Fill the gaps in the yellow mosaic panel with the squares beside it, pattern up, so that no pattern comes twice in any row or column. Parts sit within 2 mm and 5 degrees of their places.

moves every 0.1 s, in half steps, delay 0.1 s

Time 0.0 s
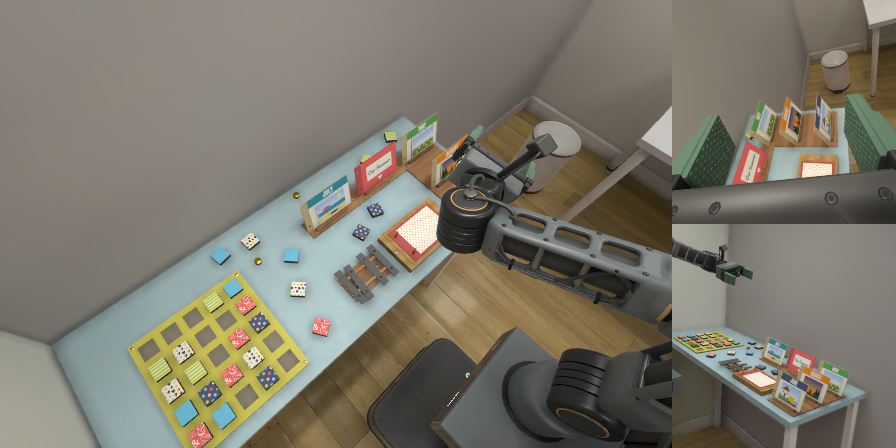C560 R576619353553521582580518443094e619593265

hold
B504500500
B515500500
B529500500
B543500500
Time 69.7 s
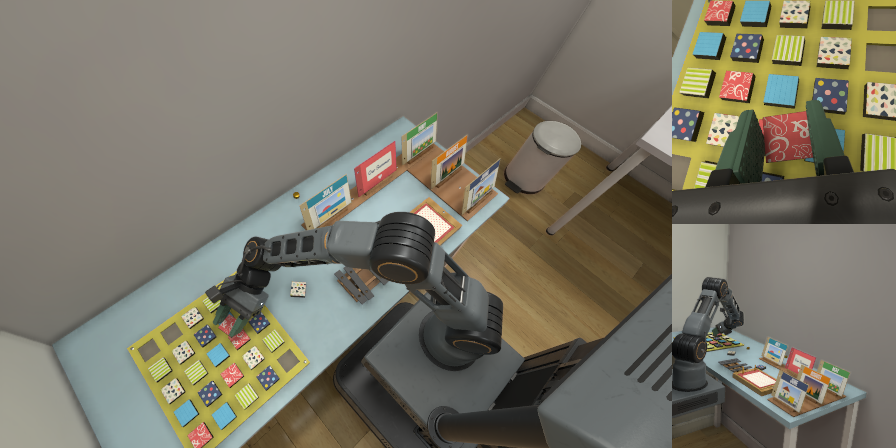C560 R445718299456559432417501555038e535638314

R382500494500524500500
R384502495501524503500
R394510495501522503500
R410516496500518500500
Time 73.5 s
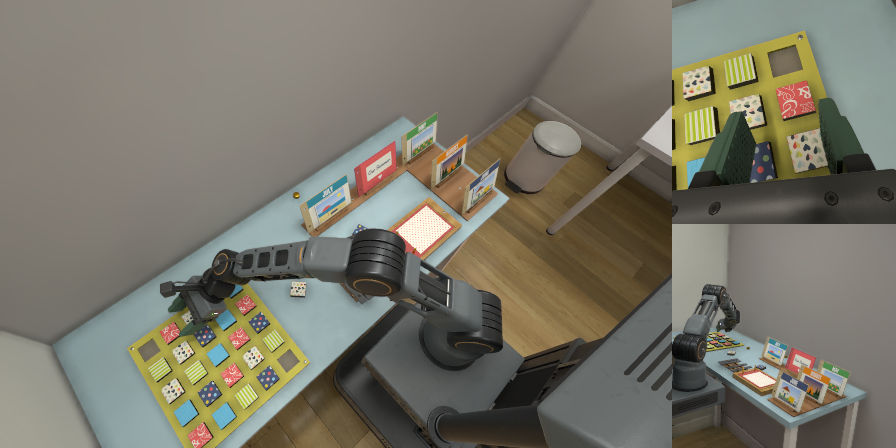C560 R422719303432558455445500583056e527645312

R603502545501528498500
R603502545501530498500
R602502546500530500500
R603502547500530500500
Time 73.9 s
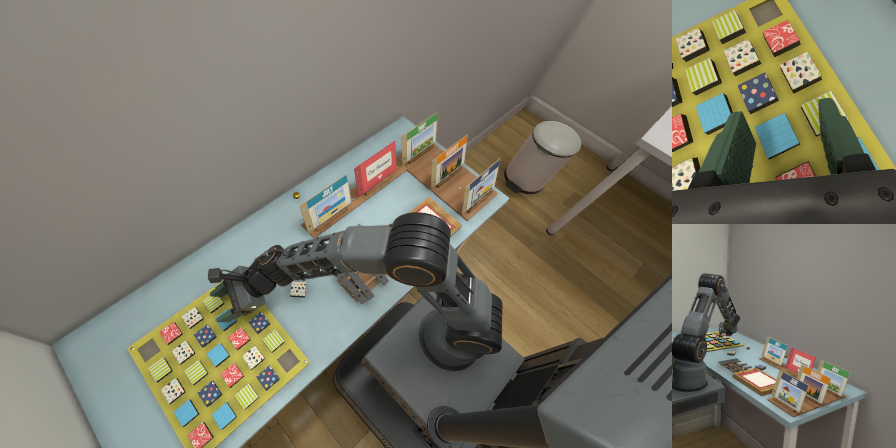C560 R444719312425559470463500593056e542632311

R603502547500530500500
R603506547500530500500
R602512546498530499500
R592518542498528499500
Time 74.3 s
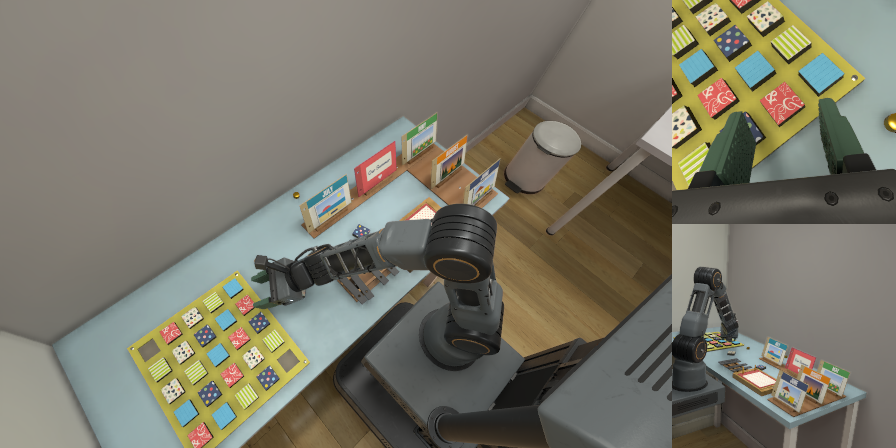C560 R465719322420558487484500599056e556624311

R580522536500524500500
R557522527500516500500
R534518518501510498500
R514514507
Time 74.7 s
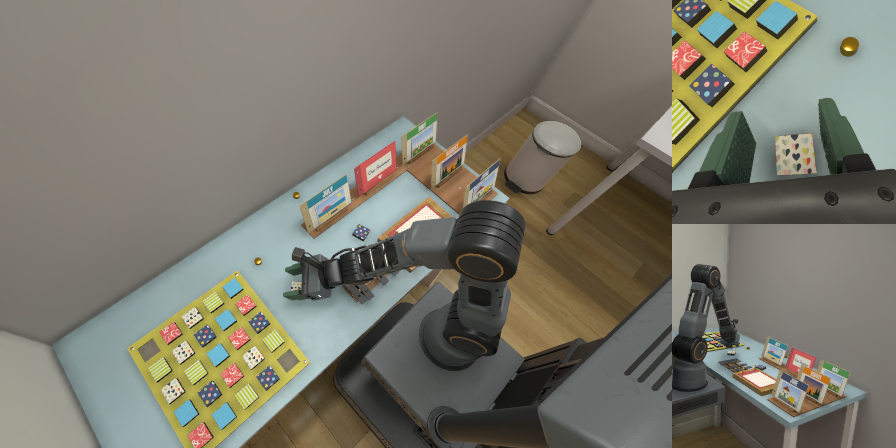C560 R482723329419558500501501600056e563622311

R503508502
R500504500
hold
hold
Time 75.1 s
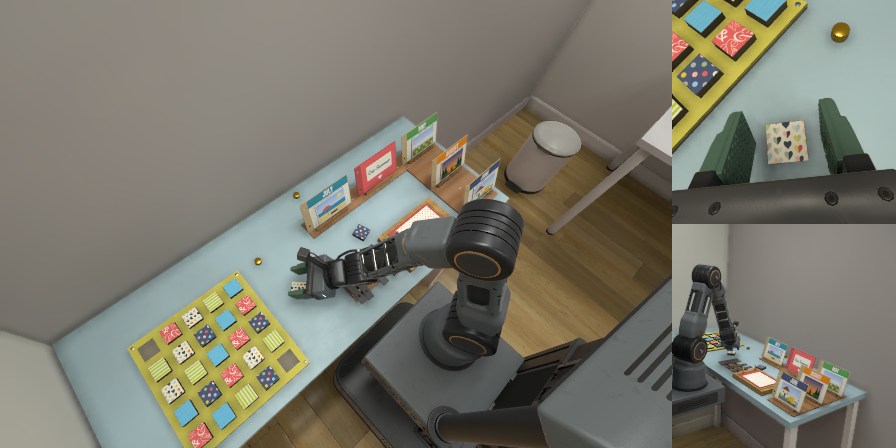C560 R484725330419559502503500600056e562622311

hold
R502510497499502502500
R503522495499504502500
R503528495
R501524498500502500478
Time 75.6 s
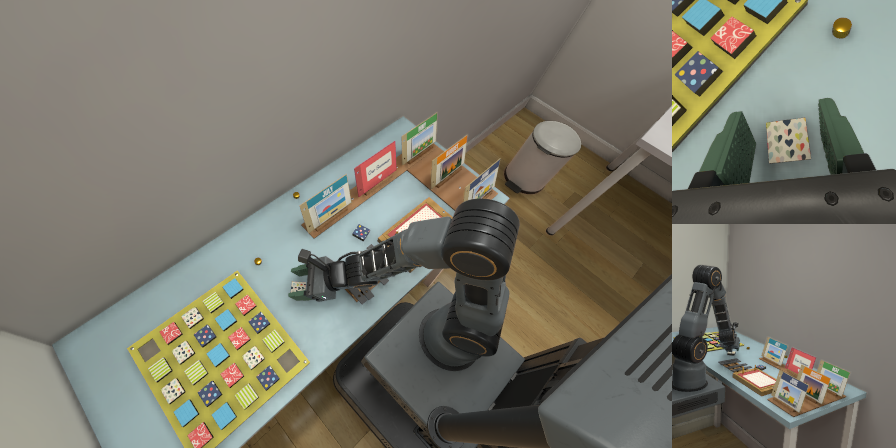C560 R484726330419558503504500600056e560623312

R500516500
hold
R500502500
hold
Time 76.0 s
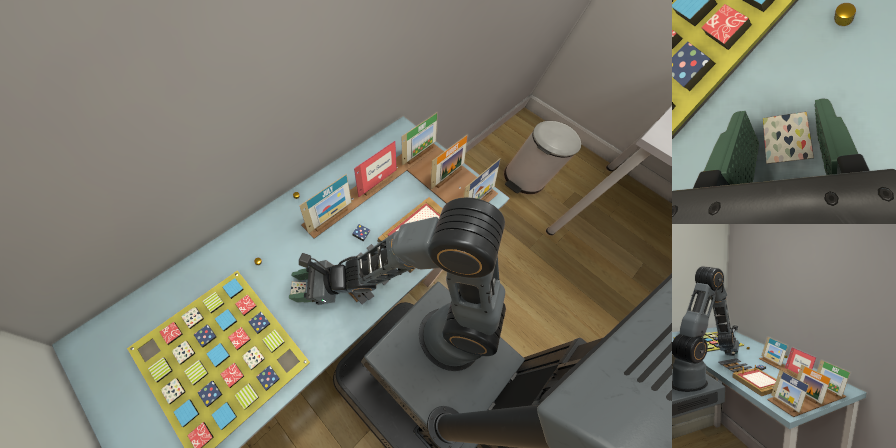C560 R484731329419558504505500600046e557624313

hold
hold
R500492500
R500480500
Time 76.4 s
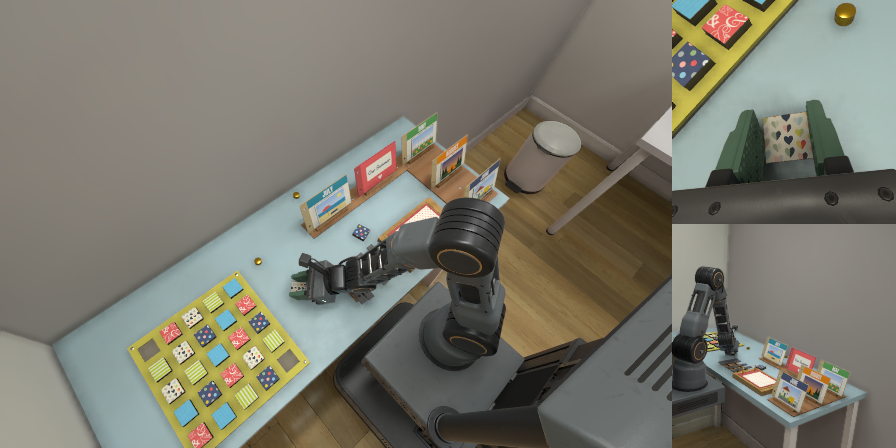C560 R484731329419558504505500600038e557624313

R499462497500498500500
R500452490500494500500
R498456474500486500500
R498468457500480500500
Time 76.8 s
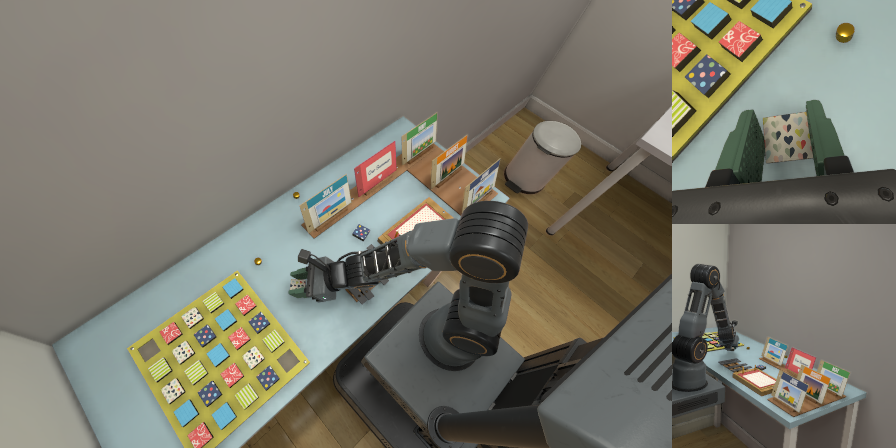C560 R484723328419558501502500600038e563621310

R495482441500472500500
R497490427500464500500
R496496422500460500500
R496498422500460500500
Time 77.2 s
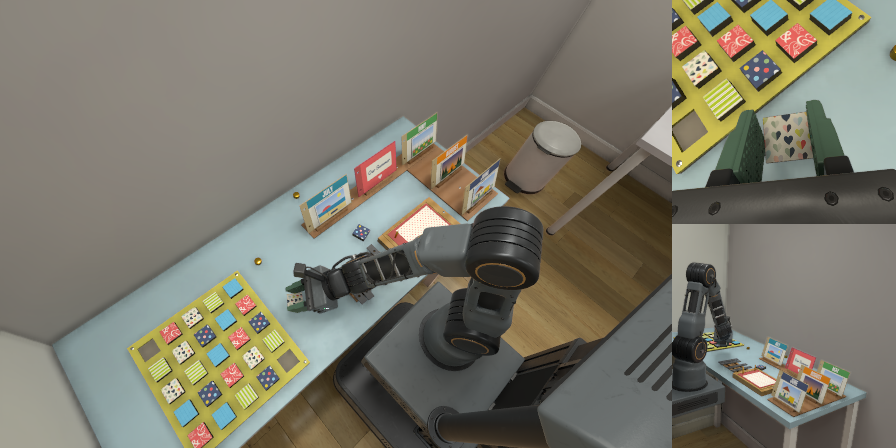C560 R484719315421559484481500598038e568620307

R496500422500462500500
R496502422499462502500
R497502420499462502500
R498502423500462500500
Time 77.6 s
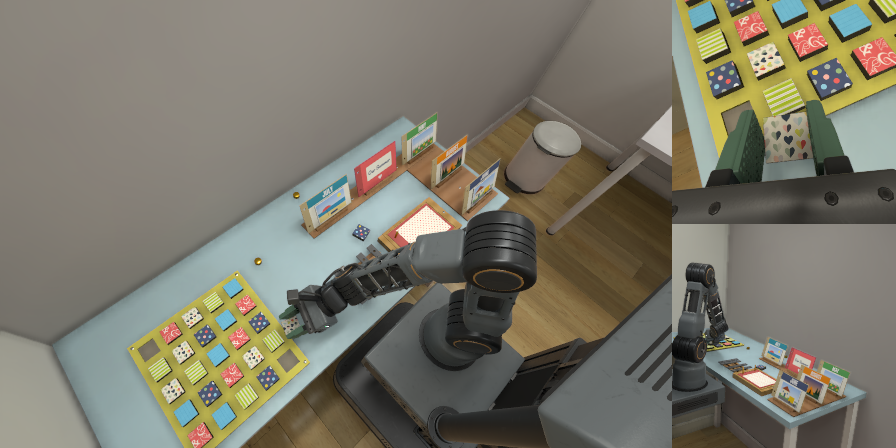C560 R483719301426558466458500591038e566620305

R497506430498464499500
R498510443498470499500
R499518460500480500500
R500522476499488502500
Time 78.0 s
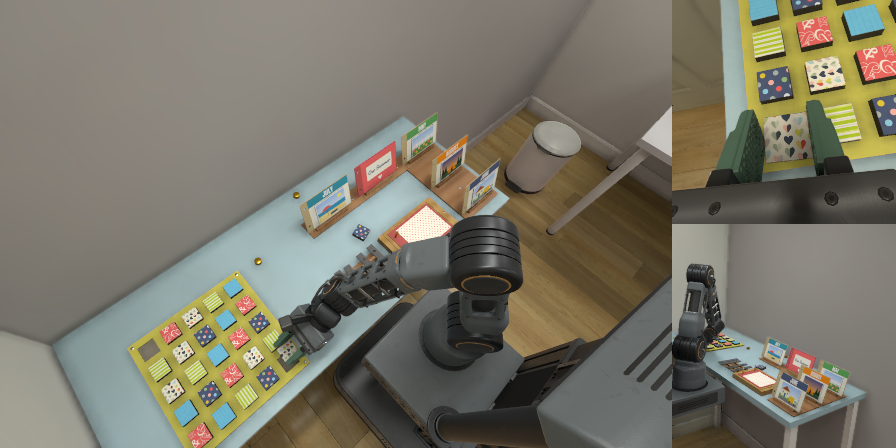C560 R482721285438558447435501576038e561622304

R500524490
R499520497500498500500
R500512500
R501506503
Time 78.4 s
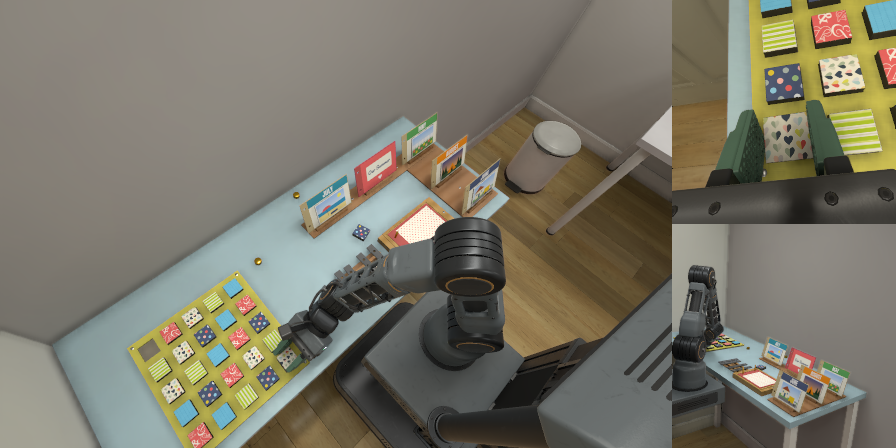C560 R482725283440558445432500574038e556624304

R501502503
hold
hold
R499508497500502500500
R498514496500504500500
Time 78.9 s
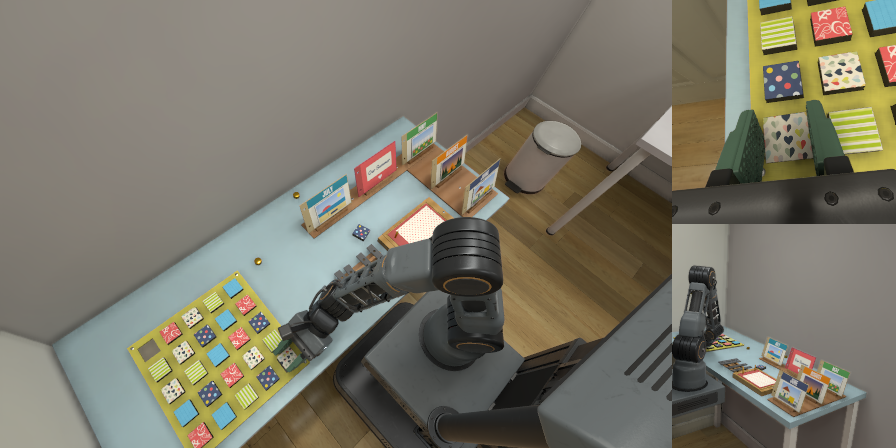C560 R482726283440558445432500574038e555624304

R499514497
R500512500
R500510500
R500508500
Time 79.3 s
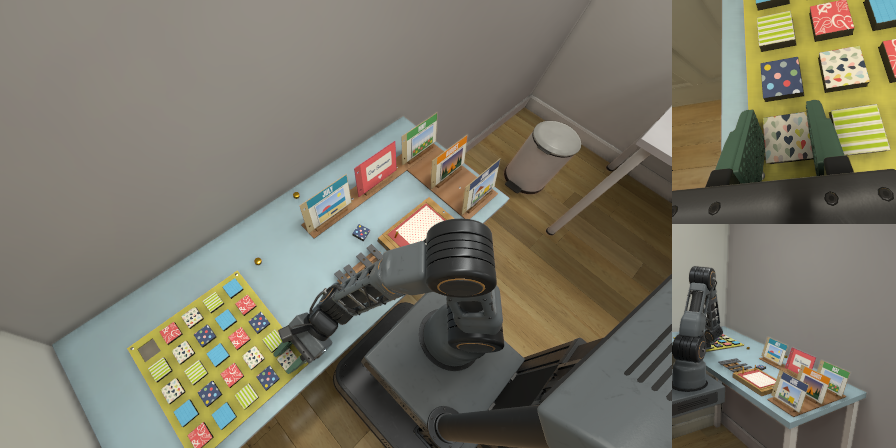C560 R482729282439558446434500575038e552625304

hold
hold
R500500500500500500510
hold
hold
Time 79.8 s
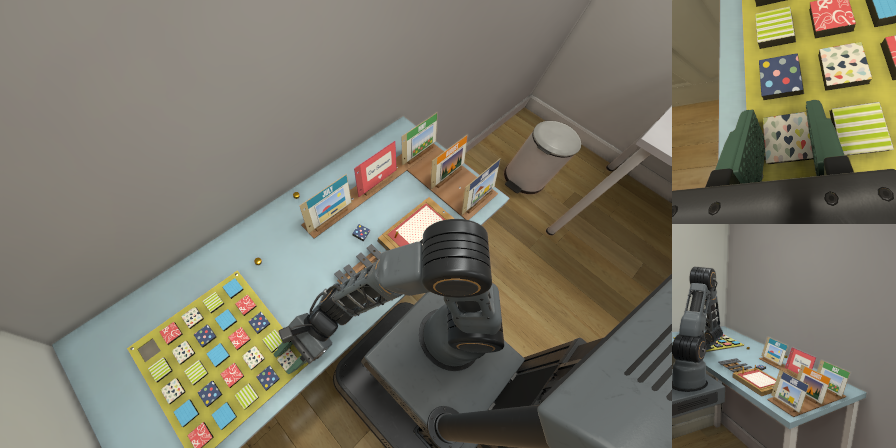C560 R482730282439558446434500575038e551625304

hold
hold
hold
R500490500
R502478501500500500508
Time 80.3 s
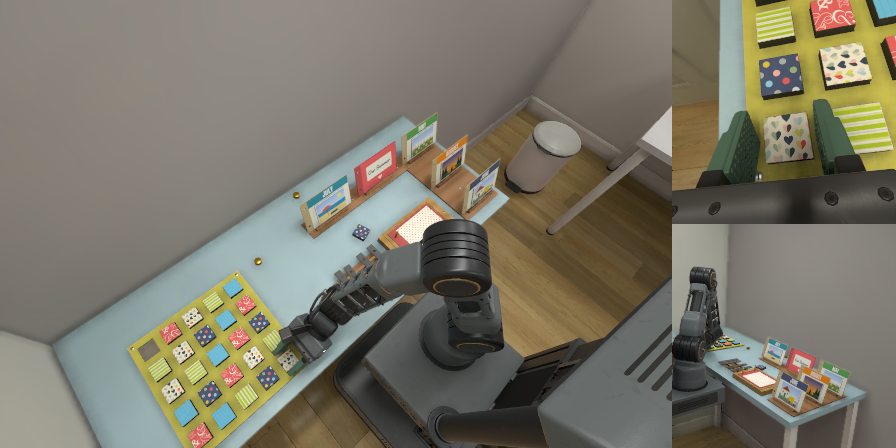C560 R482730282439558446434500575048e551626304

R506464509
R510452521500498500500
R521450544500496500500
R532458563500494500500
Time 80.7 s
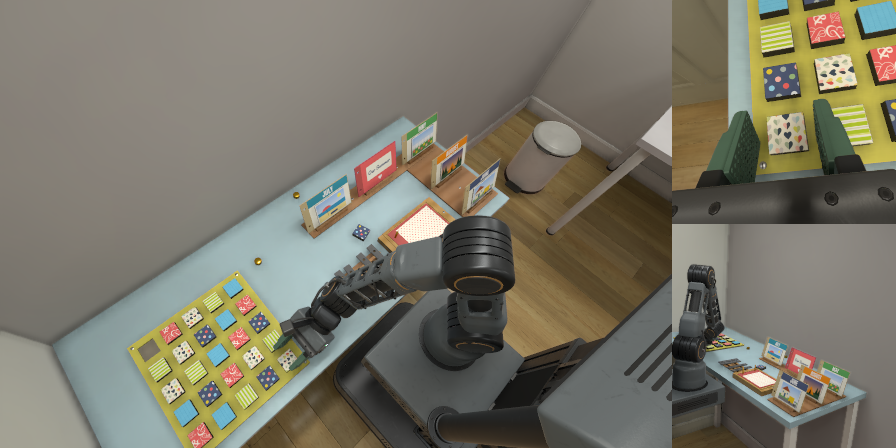C560 R483721285440558445433500574050e558623304

R541470582500492500500
R545478592500490500500
R548484599500490500500
R550486600500490500500
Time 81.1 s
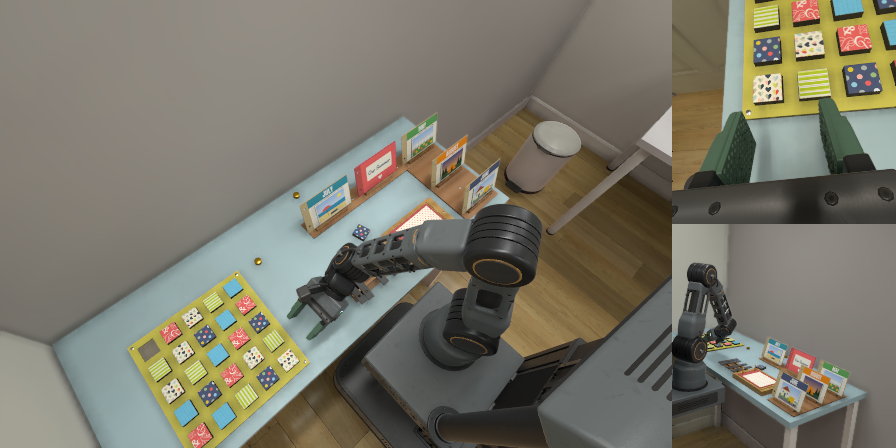C560 R492715302443558442429500570056e568620308

R549486597498490499500
R549488597498490499500
R548488599500490500500
R548488599500490500500
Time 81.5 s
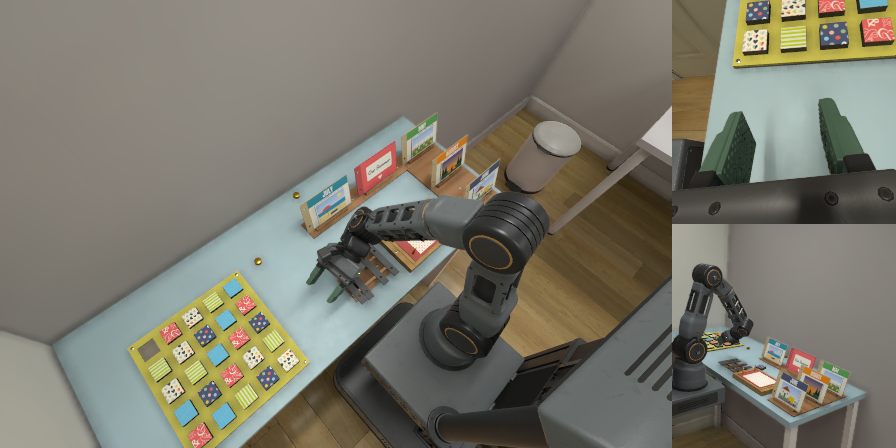C560 R502712323447557438424501565056e570620314

R549486597499490502500
R548488599499488502500
R548488599500488500500
R548488599500490500500
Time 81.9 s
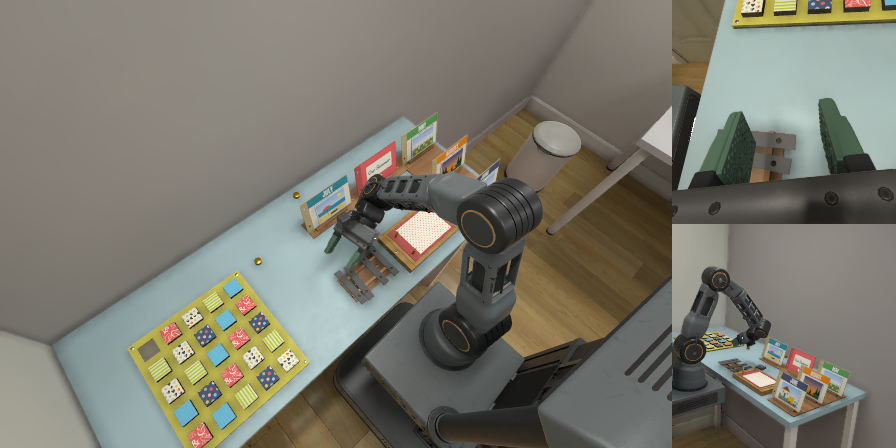C560 R511710340450556434420500560056e570622323

R549486597500490500500
R549486597499490502500
R544488591499490502500
R539490578500492500500
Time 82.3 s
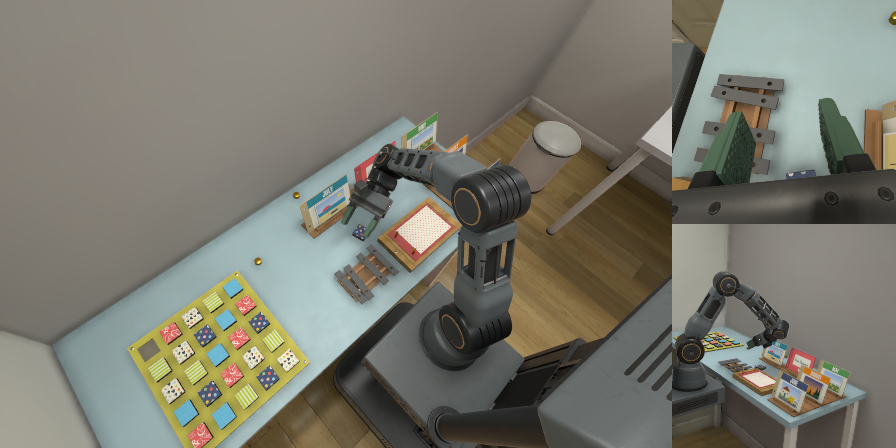C560 R522707360455556431416500554056e571627334

R527494555500494500500
R517496536
R507498517500498500500
R503500507500498500500
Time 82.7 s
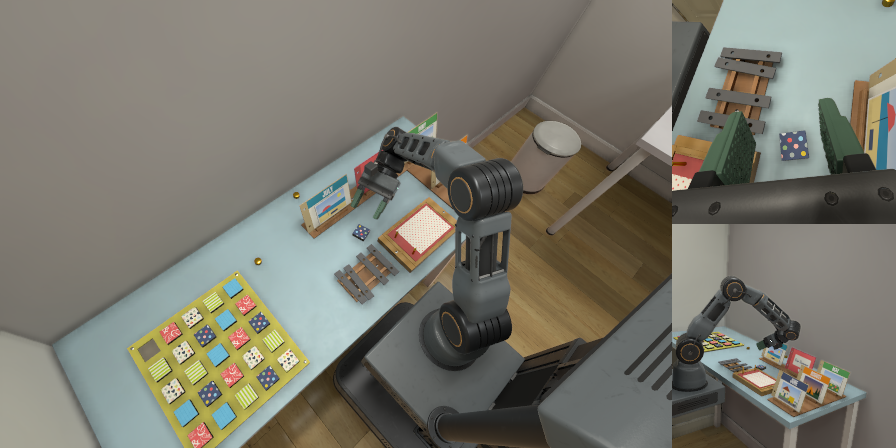C560 R528705373458556428414500551056e571631341

hold
hold
R498506496
R500516493500502500500
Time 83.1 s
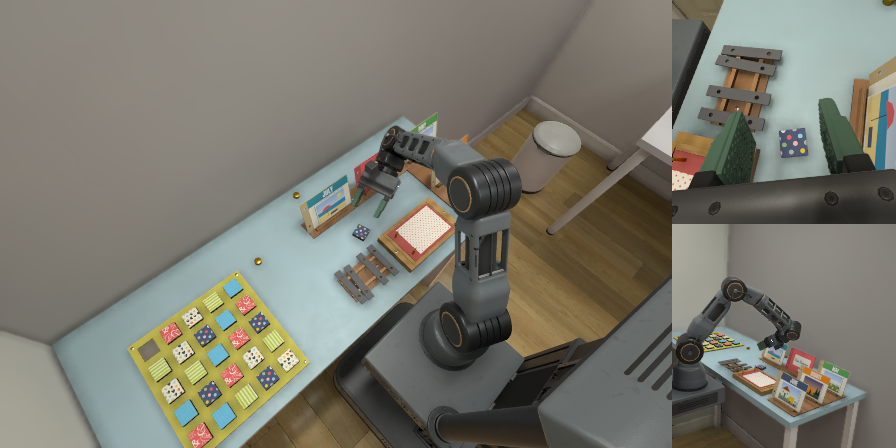C560 R528705374459556428413500550056e571631342

R500534490
R501548491500502500500
R499558494
R500560500
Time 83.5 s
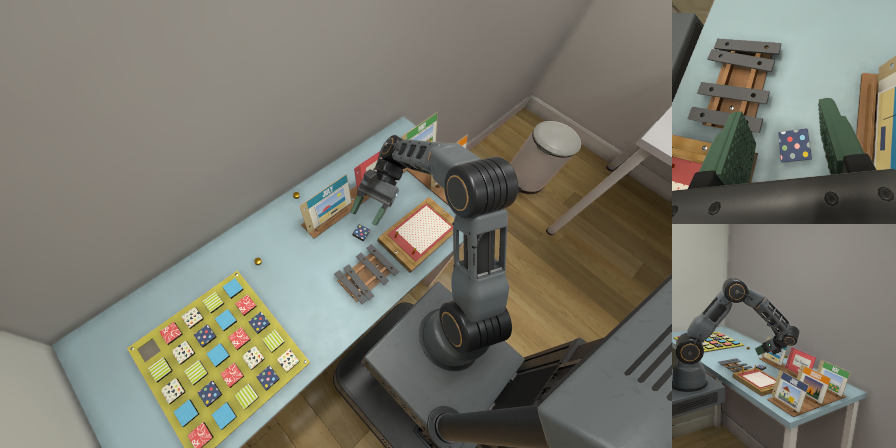C560 R528713372458556429414500551056e571632344

R500554500
R500544500
R500530500
R500518500
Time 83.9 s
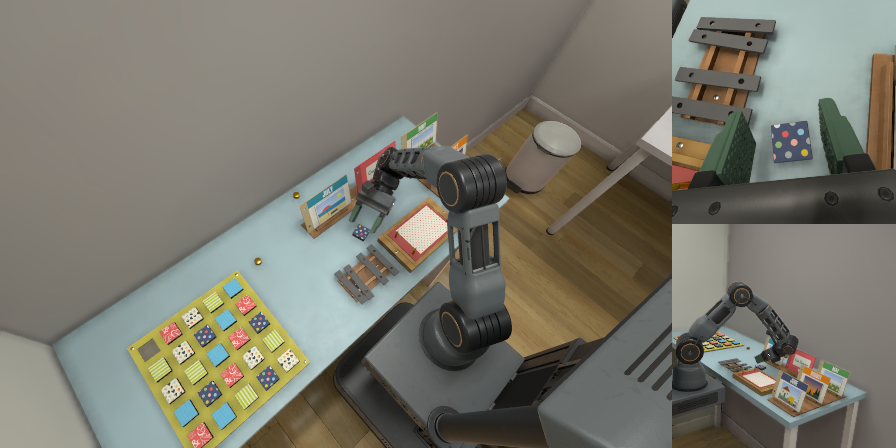C560 R528723372458556429414500551056e569636349

R500508500
hold
hold
hold
R502510501
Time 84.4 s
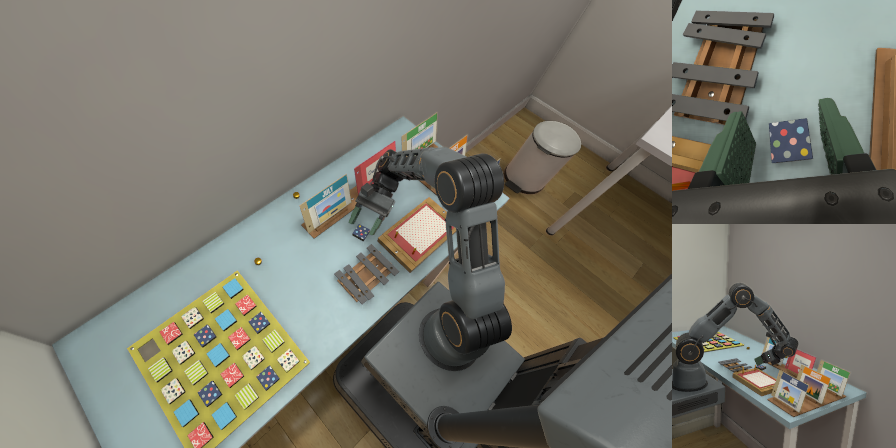C560 R528725372458556429414500551056e568638350

R502522501
R501526503
R499522502500502500477
R500514500
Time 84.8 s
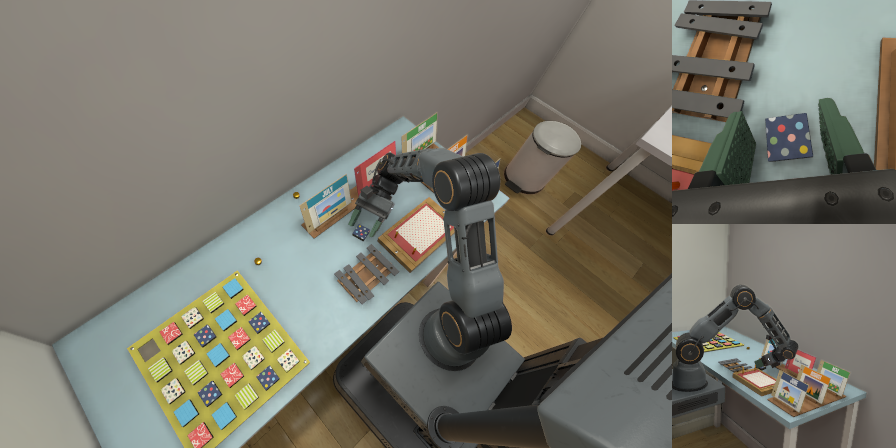C560 R528728372458556429414500551056e568639352

R500508500
R500502500
hold
hold
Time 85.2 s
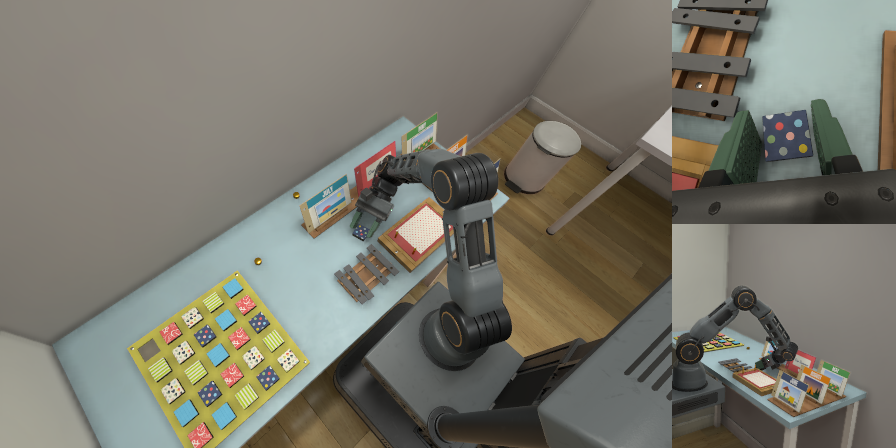C560 R528730372457556429415500552041e568640353

hold
R500500500
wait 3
R500490500
R498476499
R495456497
